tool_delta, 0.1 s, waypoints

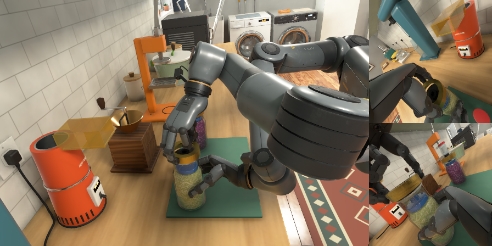R -41 462 517, -92 34 -17, -18 0 98, 75, tips 16 2 125, 28 94 127, 6 93 125, -17 91 121. L -49 358 516, -1 100 0, 62 1 79, 67, tips 17 -2 124, 27 -85 125, 6 -87 124, -14 -43 57. Camera 542, -6 48 87, 99 12 0

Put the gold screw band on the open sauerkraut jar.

R500500500499500500486t501526500i499487502m500489499r500501500 L500500514500500500486t503466497i499517498m500516497r500500500
